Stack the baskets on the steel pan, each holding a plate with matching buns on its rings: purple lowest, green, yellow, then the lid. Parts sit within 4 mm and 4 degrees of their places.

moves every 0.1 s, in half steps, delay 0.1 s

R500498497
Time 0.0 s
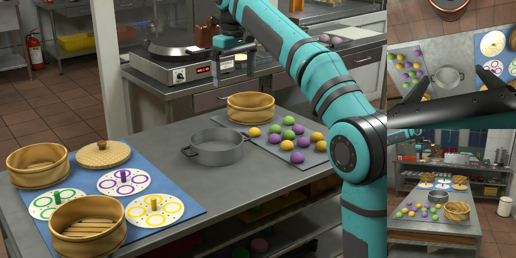C524 R525604552500600500419500441110

B503498500
B512491500
B525482500
R502500504 B536474500
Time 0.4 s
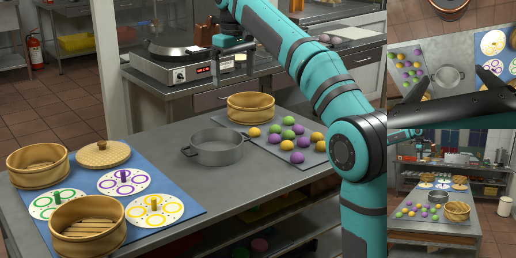C524 R524604557500600500419500441110

B544469500
B549465500
B551464500
B549466500
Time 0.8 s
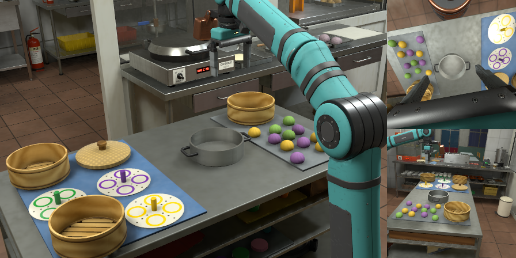C524 R524604582500600500419500441110

B543470500
B534476500
B522484500
B510492500
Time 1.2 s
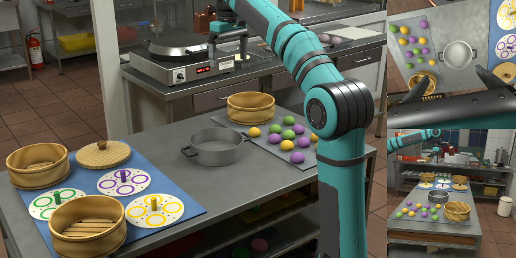C524 R524604600500600500419500441110

hold
hold
hold
hold
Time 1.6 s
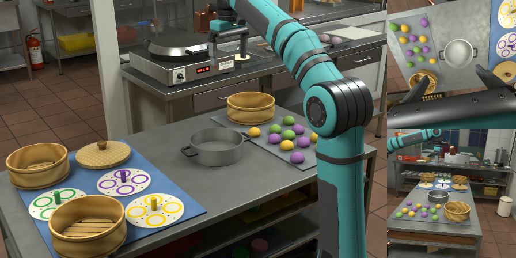C524 R524604600500600500419500441110

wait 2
E500501
E498516
E494545
E490578
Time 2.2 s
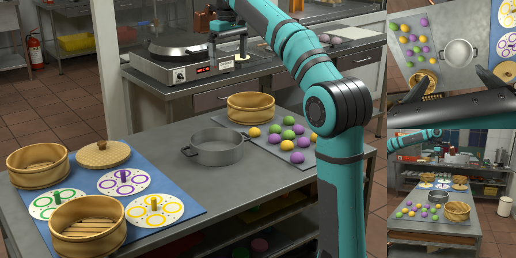C524 R524604601500600500419500441110

E487603
E487609
E488595
E492564
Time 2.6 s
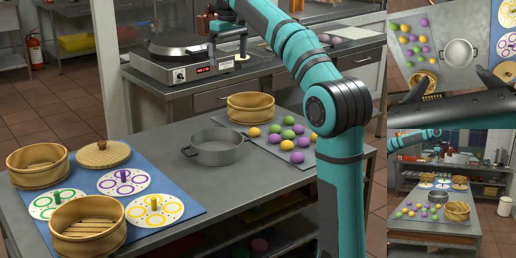C524 R524604601500600500419500441110

hold
hold
hold
hold
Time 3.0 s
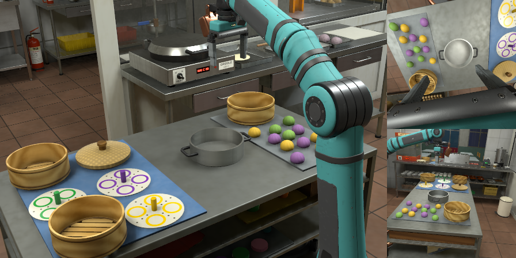C524 R524604601500600500419500441110

hold
hold
R503506522500500500460
R507518548500500500460
R510542577500500500460
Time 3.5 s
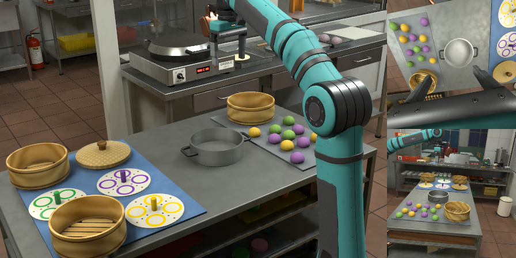C524 R524605604500600500419500441076

R513562591500500500460
R515576595
R513586594
R512592591
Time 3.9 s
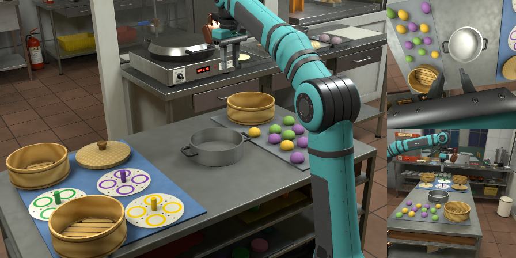C524 R526617620500600499419500441036

R512594588
R512596588
R513596587
R513596587
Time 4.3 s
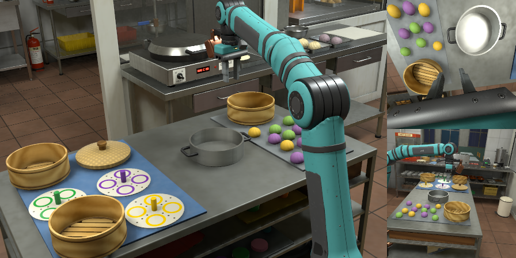C524 R529634636500600499419500441036

R512596585
R510594584
R510594582
R509580569
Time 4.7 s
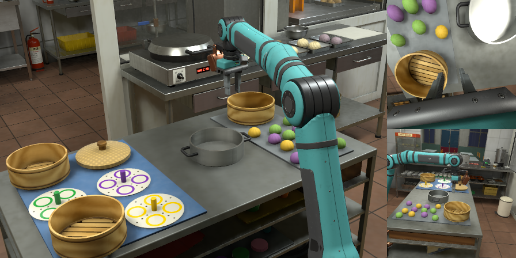C524 R531652652500600499419500441036

R507564555
R505536534
R502514514
hold
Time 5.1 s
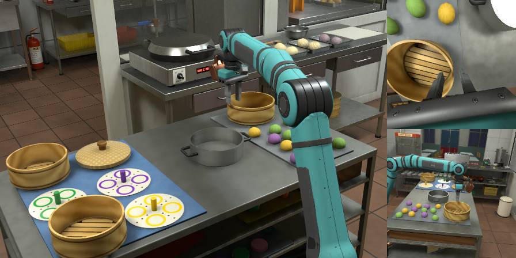C524 R532661659500600499419500441036

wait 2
R500498497
R501496496
R499496494
hold
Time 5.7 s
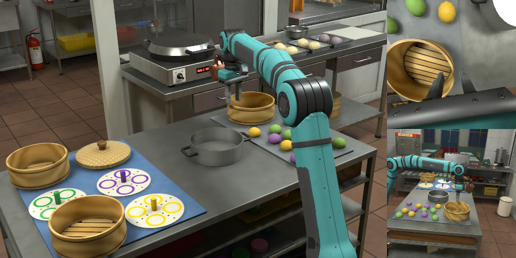C524 R532660659500600500419500441036

hold
hold
R500508493
R501518488
R501528488
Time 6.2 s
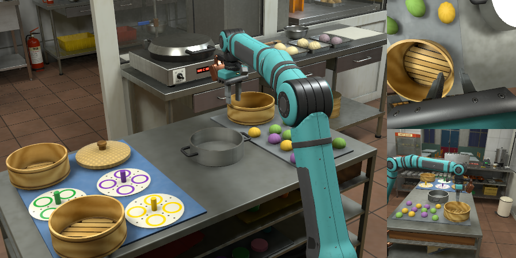C524 R532661659500600500419500441036

R500532493
R500536497
R500538497
R500534497
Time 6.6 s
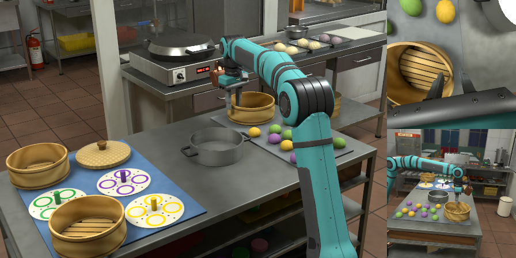C524 R532668658500600500419500441036

R500526497
R500514497
R500506497
hold
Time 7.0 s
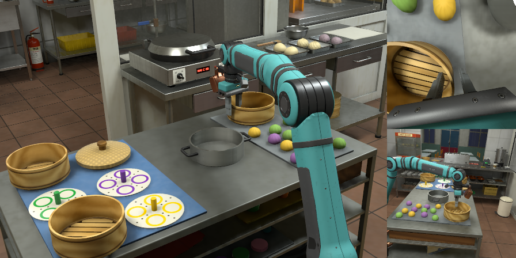C524 R532672658500600500419500441036

R500498497500500500464
hold
hold
hold
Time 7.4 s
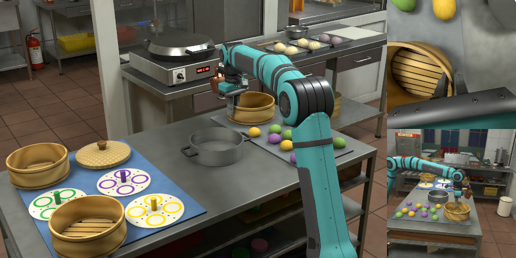C524 R532672658500600500419500441005

hold
hold
R498472496
R494444491
R485416469
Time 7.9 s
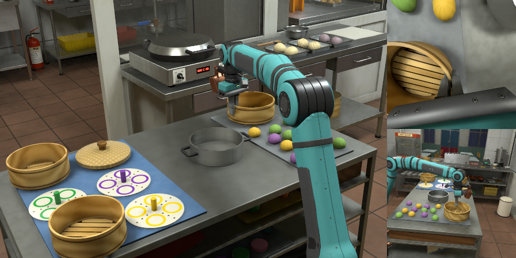C524 R531669658500600499419499441005

R473404445503500500500
R462408420
R454418404
R446438394
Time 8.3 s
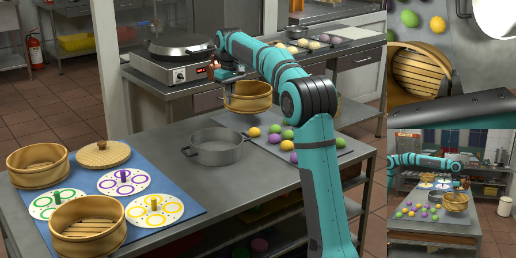C524 R527656648500600500419500441005

R443452389
R442464383
R441474380
R440482379
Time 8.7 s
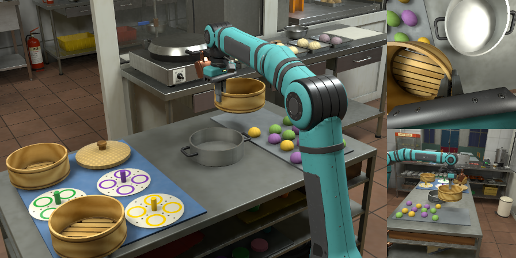C524 R516648627500600500419500441005

R440490379
R440492379
R441496380
R441496380
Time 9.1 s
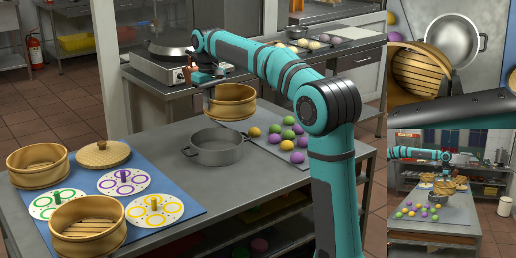C524 R505647606500600500419500441005

R444498384
R450498399
R460498419
R475498449
